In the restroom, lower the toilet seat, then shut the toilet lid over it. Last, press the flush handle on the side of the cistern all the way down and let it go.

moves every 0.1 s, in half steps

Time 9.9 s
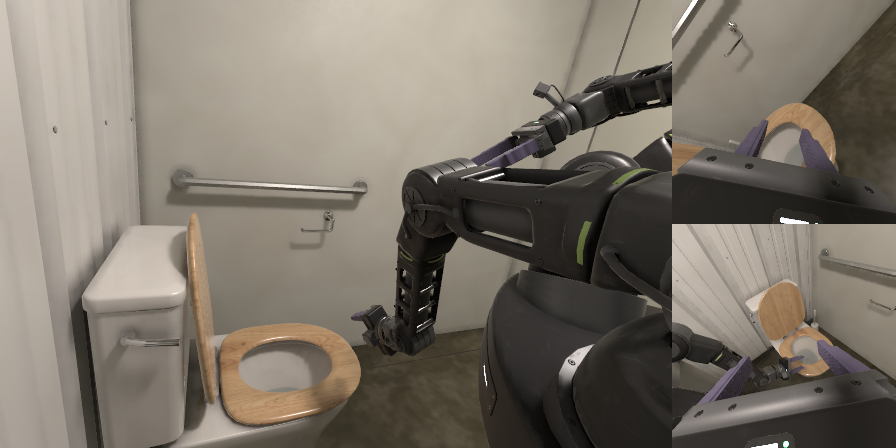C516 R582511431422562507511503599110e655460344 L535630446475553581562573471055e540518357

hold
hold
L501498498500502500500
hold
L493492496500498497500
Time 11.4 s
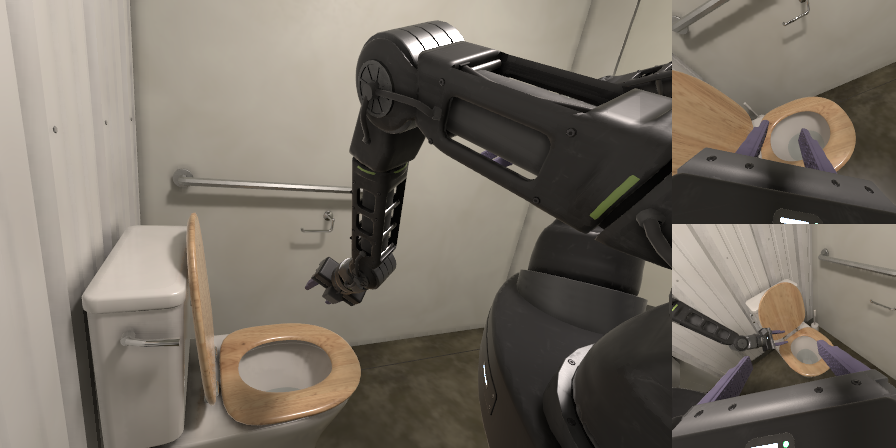C516 R582511431422562507511503599110e655460344 L501598432468564570588548497052e517484339

L425430469499478479500
L425430469498478480497
L425428469497476479500
L427428469498476477496
L426430467499478479500
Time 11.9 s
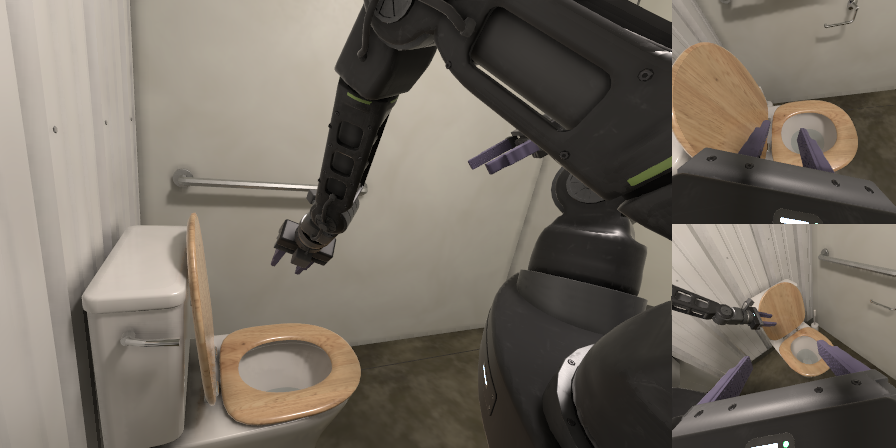C516 R582511431422562507511503599110e655460345 L482581425467571563594531515048e517467327

L423434468498480480500
L417442468498480477500
L412452471499482476500e521492512
L408464470498488475500e492514509
L405480471498492475497
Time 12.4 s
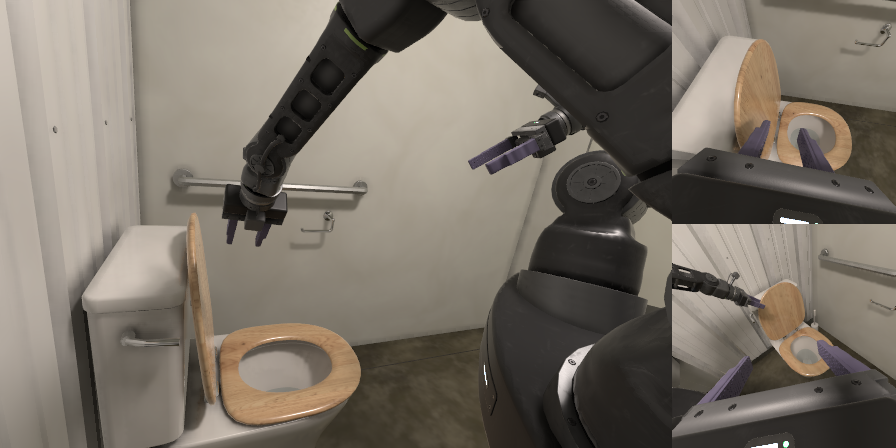C516 R582511431422562507511503599110e655460344 L457564416474579556594507532048e522463327

L404496472498494475500
L409506475499498476500
L426508480501500480500
L447504485501500486500
L475500492
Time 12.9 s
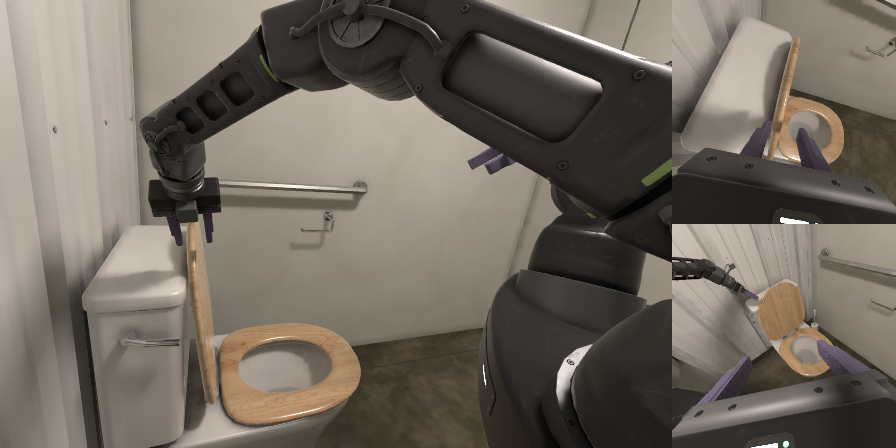C516 R582511431422562507511503599110e655460344 L435565410490583555593488535045e508481328

hold
hold
hold
hold
hold
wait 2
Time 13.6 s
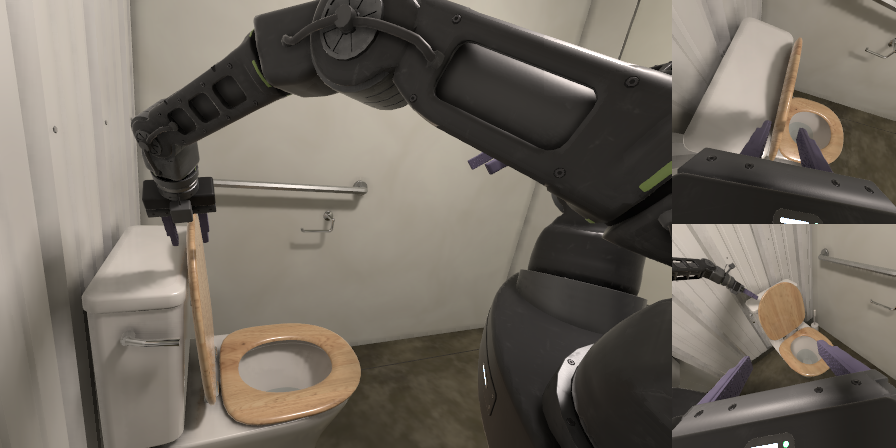C516 R582511431422562507511503599110e655460344 L434565410490583555593488535045e508482328

L501514508500500500497
L499532520500500500493
L497542526
L494542526502500501471
L495536522
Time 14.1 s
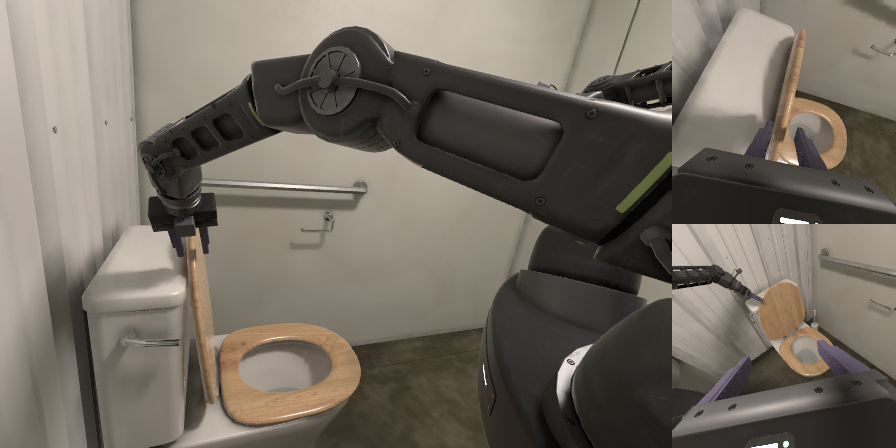C516 R582511431422562507511503599110e655460344 L433575416490583555593488535034e506492331

L499526520
L513512516502500504500
L531500515504500511500
L555492522505500519500
L574492527505498525500
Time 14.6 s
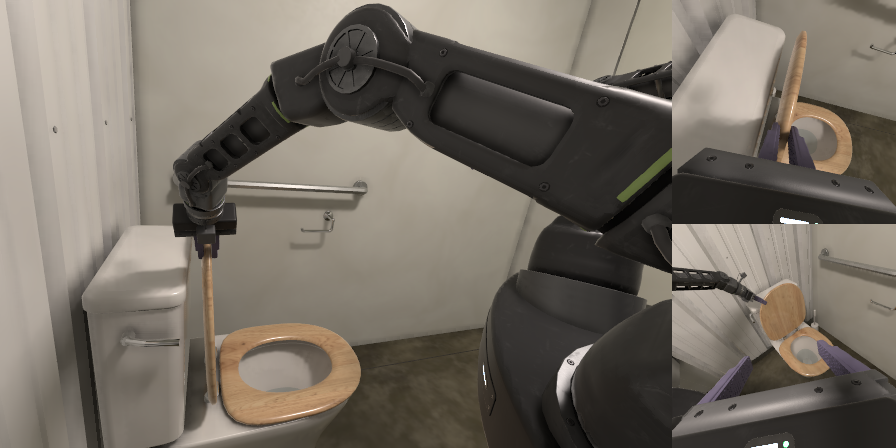C516 R582511431422562507511503599110e655460344 L441577422481580557594497535016e510487333

L590496533504500529500
L596502535504502532500
L596508535504502532500
L594512534504502532500
L593518535506504531500
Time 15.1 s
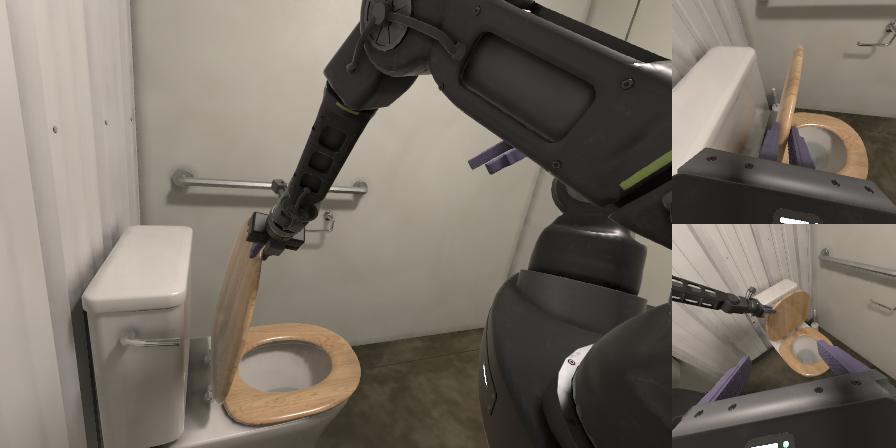C516 R582511431422562507511503599110e655460345 L464579431461570561592522534016e517474333

L594522536507508529504e503524521
L594530536507512526500e515532536
L595536539505516522507
L593544538503518521500
L589550537502518523511
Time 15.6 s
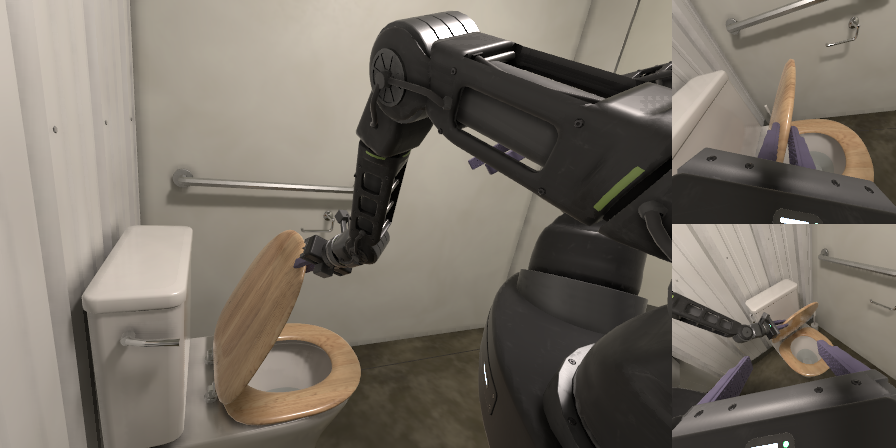C516 R582511431422562507511503599110e655459344 L490587441453555569587543525017e521483342

L586556534501520521500
L583558535499522520514
L578564534498524522500e545566543
L574570530495526522510e551568539
L572574529493526521500
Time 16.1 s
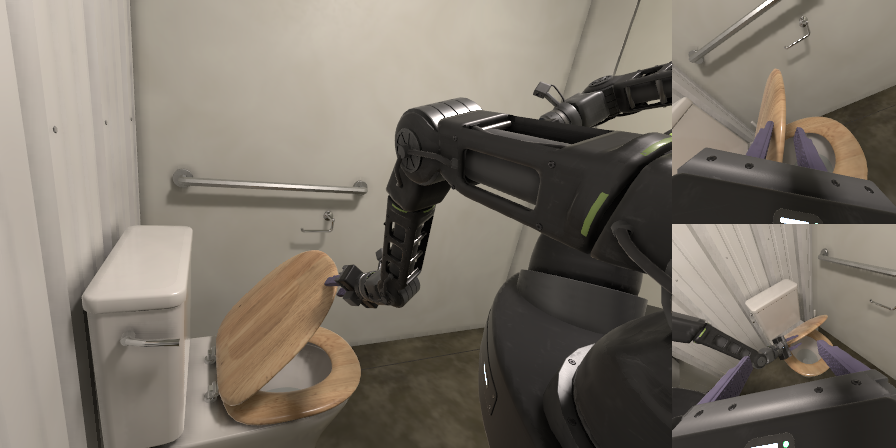C516 R582512431422562507511503599110e655460344 L513604451458547577579561506036e533500354

L568578528492526519505
L565582525489524520500
L561586524488526518505
L555586522486526517500
L545580514484522516505e548572501
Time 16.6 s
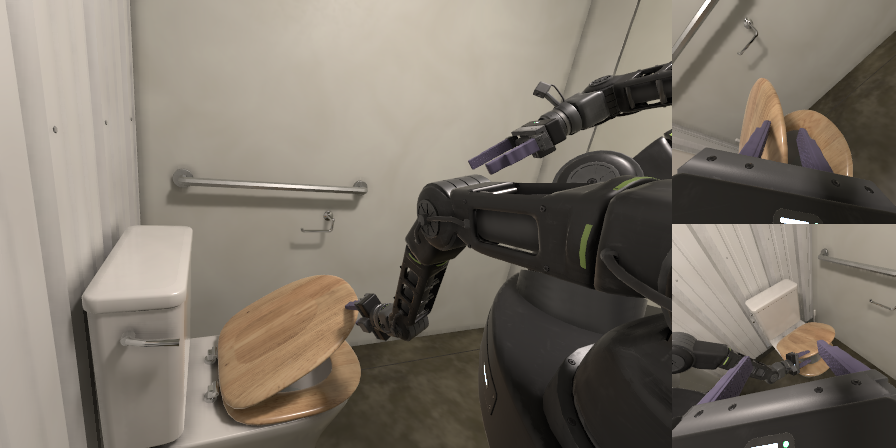C516 R582511431422562507511503599110e655460344 L531628458468549581565574481046e546523359

L540552492486518514500
L537520468490514510504
L528488450
L519472448499502502500
L511478468
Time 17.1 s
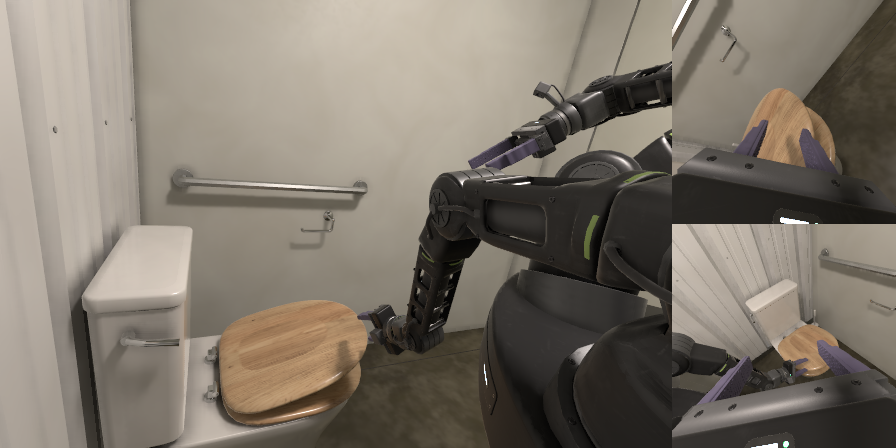C516 R582511430422562507511503599110e655460344 L540631449473553580556577469055e550519360

hold
L498498499
hold
hold
hold
hold
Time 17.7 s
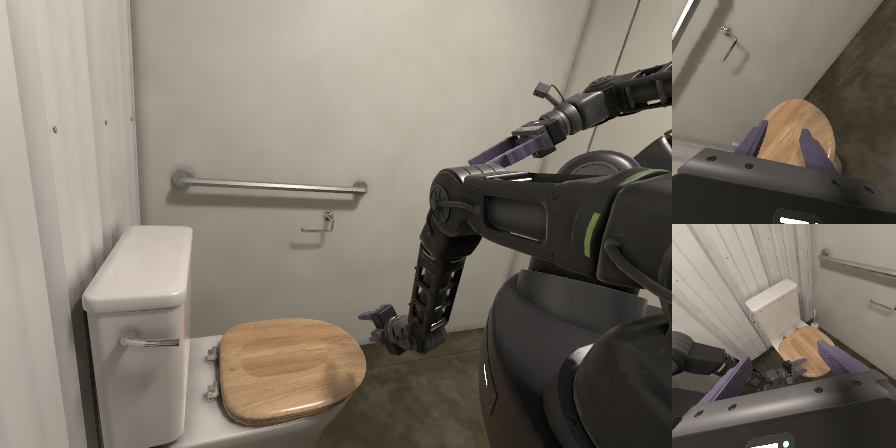C516 R582511431422562507511503599110e655460344 L540631449472553580556577469055e550518360

L497500500
hold
hold
hold
L478490482492504504497
L454482467482508509500
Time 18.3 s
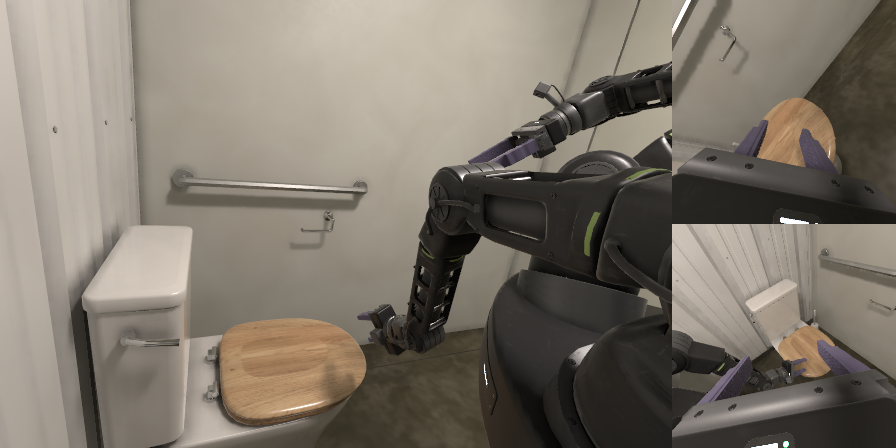C516 R582511431422562507511503599110e655460344 L538630447473555579555577466055e549516360

L438478456476512514500e478434495
L427476450473516517500e481430492
L422474446472516518460
L419474444469514519460
L421472445469516519464
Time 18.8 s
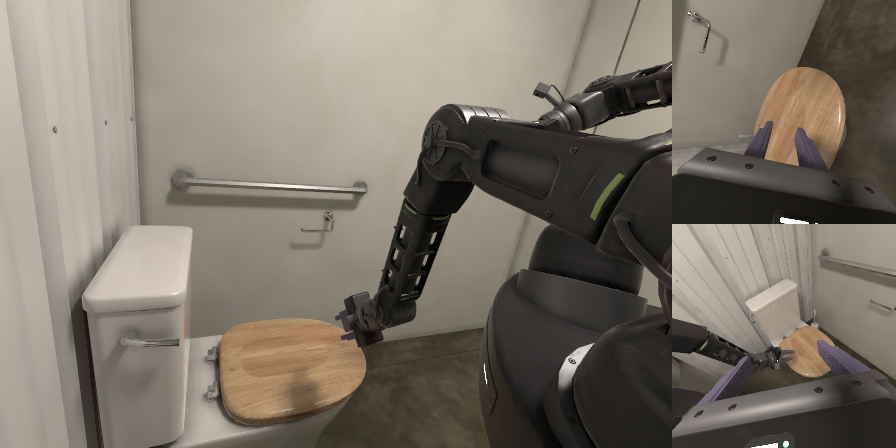C516 R582511431422562507511503599110e655459344 L519624434473569567537572441035e543498357

L421472445470516517500
L421472442470516517500
L422472443469516519500
L421472445471514520500
L421472445472514518500
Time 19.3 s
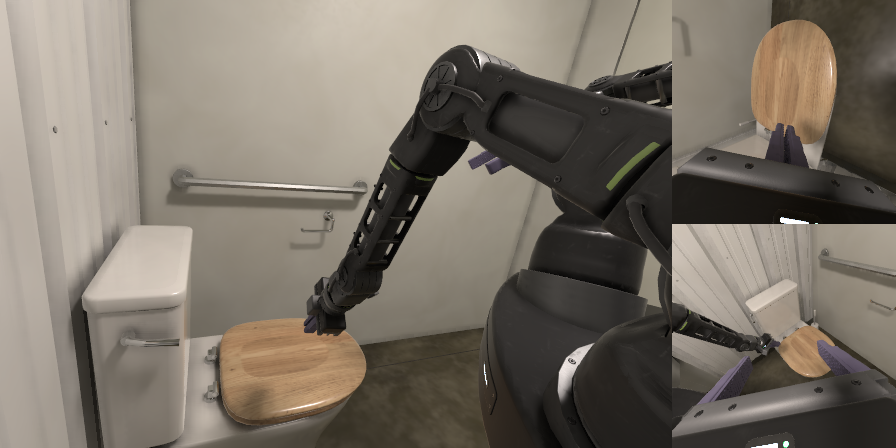C516 R582511431422562507511503599110e655459344 L497616418469581550514556418005e539486353

L421470445470516517500
L419470444469516519500
L421470445469516519500
L421468445472514518500
L421470442472514518500
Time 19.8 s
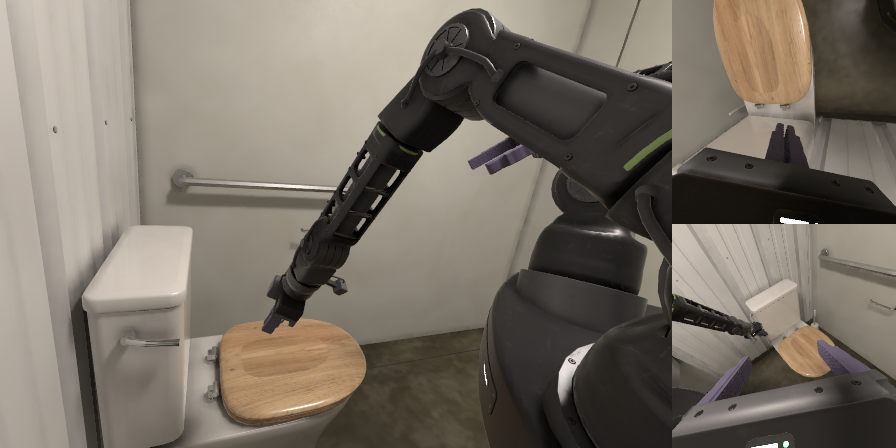C516 R582511431422562507511503599110e655459344 L475608403461587532493532405005e536479349

L419470444470516517500
L412470446470514517500
L407472449474512515500
L404476457481510513500
L403480464485508511500e449512476
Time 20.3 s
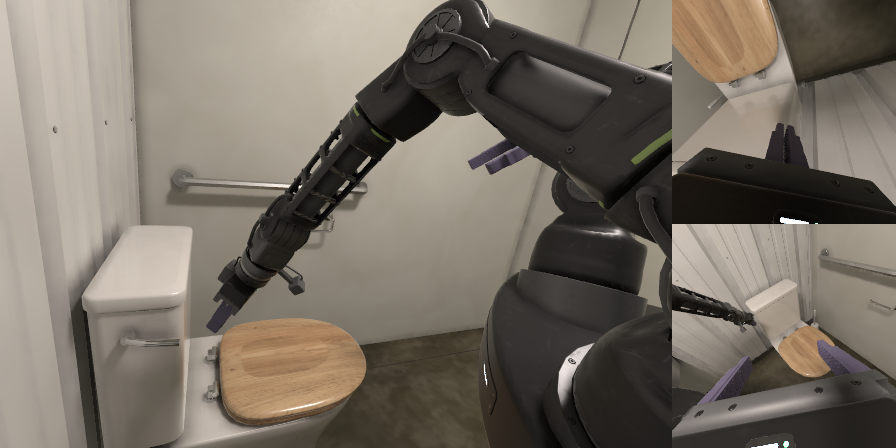C516 R582511431422562507511503599110e655459344 L450601389452586516477505403005e530479346

L417486475489506507500e448516475
L435492485
L465496492
L490498497
hold
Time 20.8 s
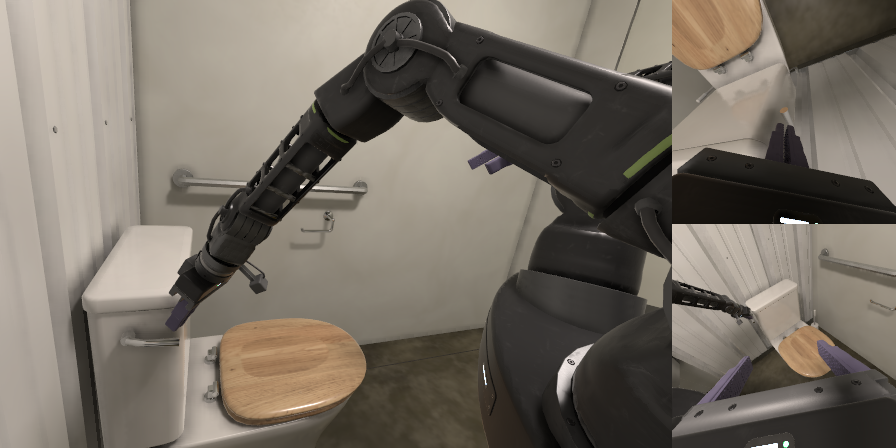C516 R582511431422562507511503599110e655460344 L436599385450586513475500403005e520482341

hold
hold
hold
hold
L503498497
hold
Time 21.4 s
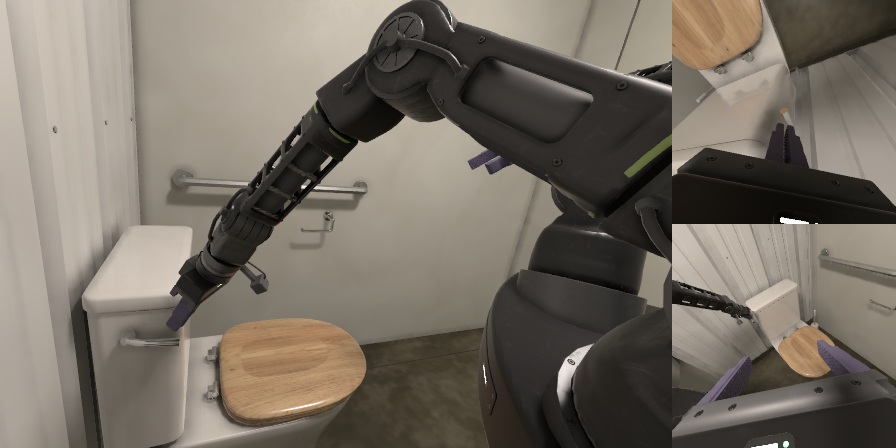C516 R582511431422562507511503599110e655460344 L437599385450586513475500403005e521482341

hold
L500498500
hold
L493506499
L477518499
L474530497
L483540499
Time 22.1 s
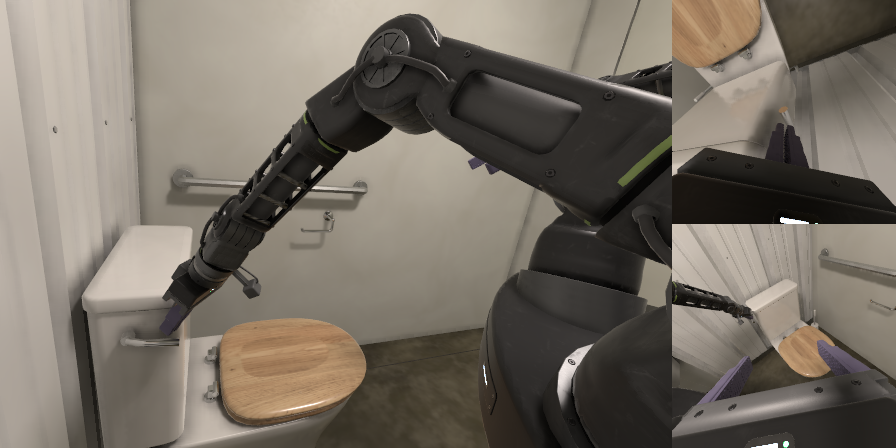C516 R582511431422562507511503599110e655460344 L433603385450586513475500403005e517487341

L491546498
L495548496
L494546495
L493542496
L495530496
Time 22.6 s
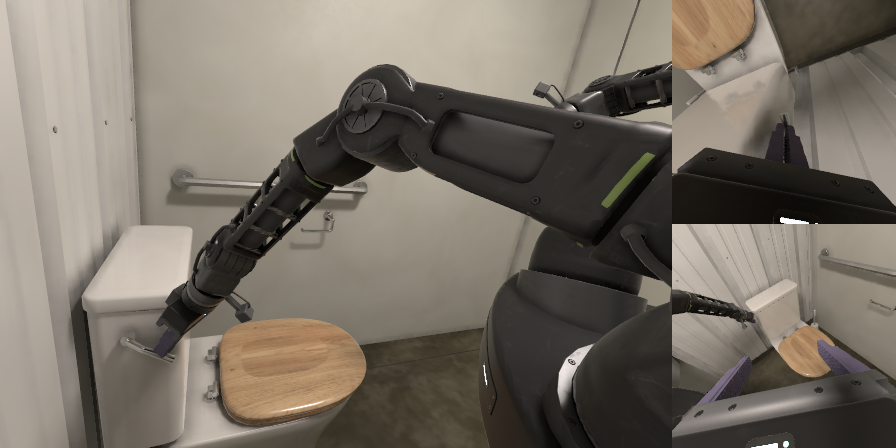C516 R582511431422562507511503599110e655460344 L430615385450585513475500403005e515498342

L500516497500500500500
hold
hold
hold
hold
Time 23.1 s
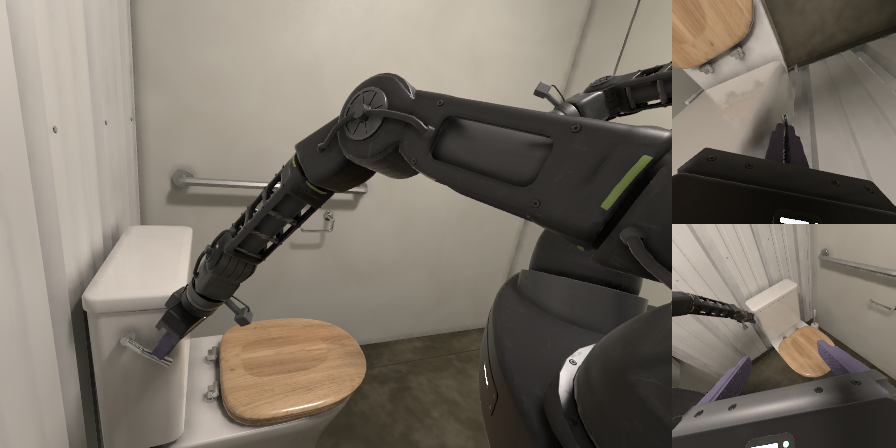C516 R582511430422562507511503599110e655460344 L430615385448585513475500403005e515499343

L504490498
L508464499500500497540
L512436502501500498540
L517420498500500500540
L538422498500502500540
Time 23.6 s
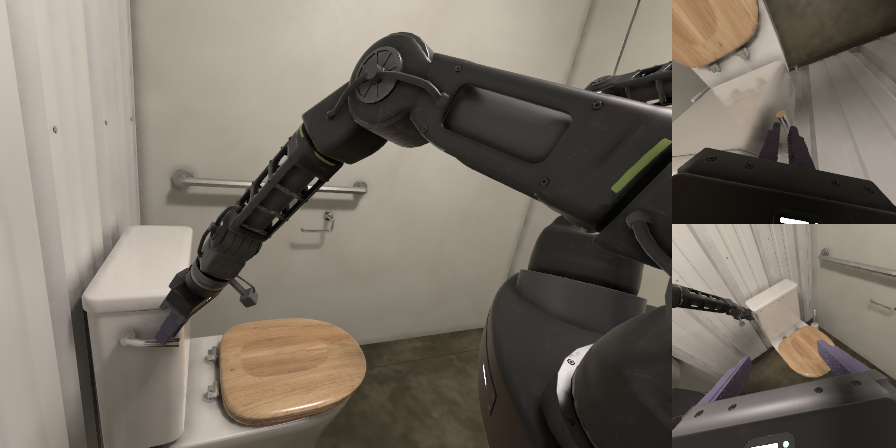C516 R582511431422562507511503599110e655460344 L433604385449585513475500403020e518488341

L558432493500500500540
L571444489500500500540
L581456487500500500540
L582462485500500500540
L577464486498498499540
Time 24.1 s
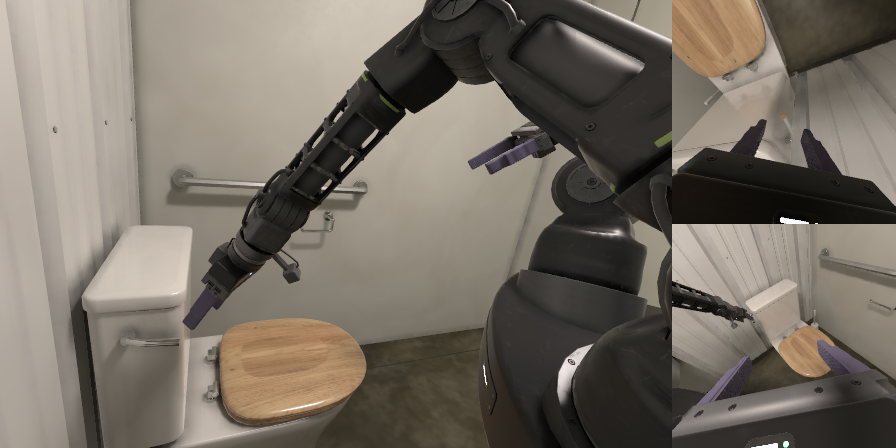C516 R582511431422562507511503599110e655460345 L452589383449585514474500403065e535469342

L563470487498498499540
L547478490500500500536
L526488493
hold
L501500498
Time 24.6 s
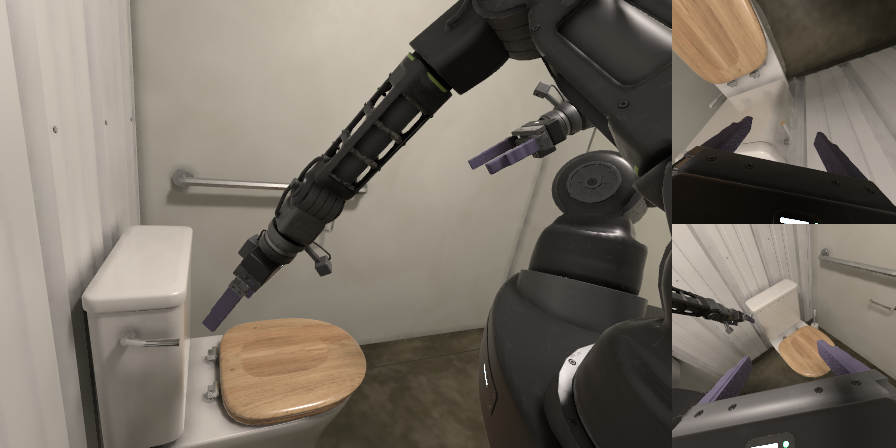C516 R582511431422562507511503599110e655460344 L463584381449585514475500403110e545463342

hold
hold
hold
hold
hold
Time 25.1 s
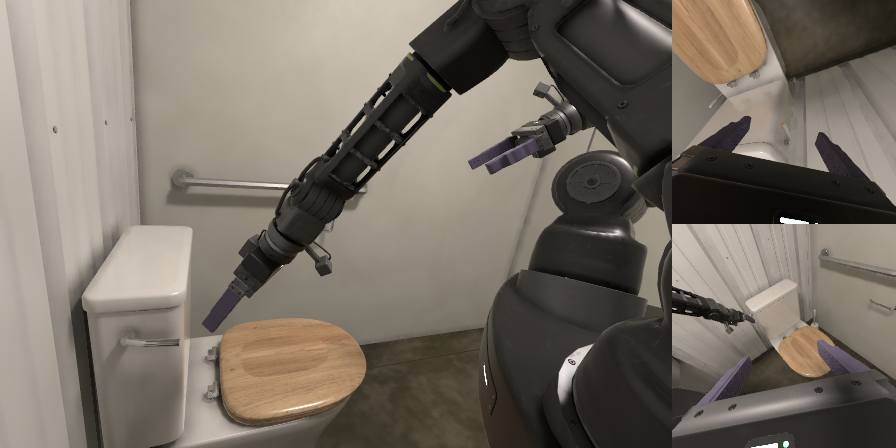C516 R582511431422562507511503599110e655460344 L463584381449585514475500403110e545463342

hold
hold
hold
hold
hold
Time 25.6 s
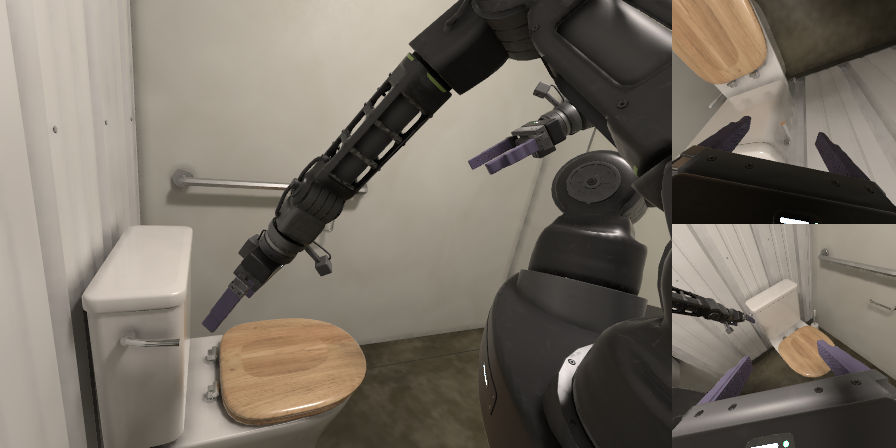C516 R582511431422562507511503599110e655460344 L463584381449585514475500403110e545463342

hold
hold
hold
hold
hold
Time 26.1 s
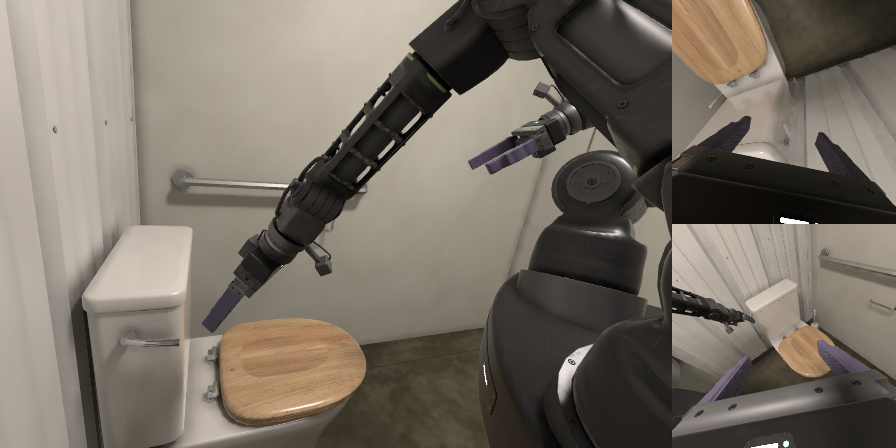C516 R582511431422562507511503599110e655460344 L463584381449585514475500403110e545463342

done
